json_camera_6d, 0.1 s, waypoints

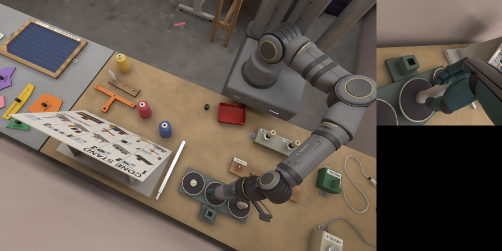R 107 235 645, -3 36 93, -100 0 -4, 25, tips 12 21 104, 18 59 106, 4 58 105. Base. Camera 761, 5 -36 -93
{"arm": {"position": [0.107, 0.235, 0.645], "rotation": [0.017, 0.934, -0.356, -0.999, 0.005, -0.037], "gripper": 0.025, "thumb": [0.012, 0.021, 0.104], "index": [0.018, 0.059, 0.106], "middle": [0.004, 0.058, 0.105]}, "base": [0.000, 0.000, 0.000]}

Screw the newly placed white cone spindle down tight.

{"arm": {"position": [0.107, 0.233, 0.649], "rotation": [0.686, 0.692, -0.224, -0.726, 0.633, -0.269], "gripper": 0.025, "thumb": [0.013, 0.020, 0.104], "index": [0.018, 0.059, 0.106], "middle": [0.003, 0.059, 0.105]}, "base": [0.001, 0.000, 0.001]}
